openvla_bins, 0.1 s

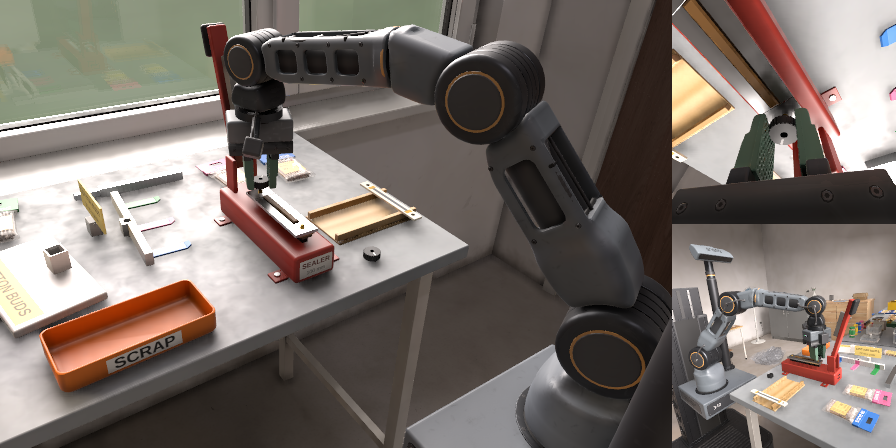R -119 -74 888, -5 85 52, -97 7 -21, 23. Camera 504, 5 -85 -53

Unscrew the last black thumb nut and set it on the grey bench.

128 128 128 128 128 128 0
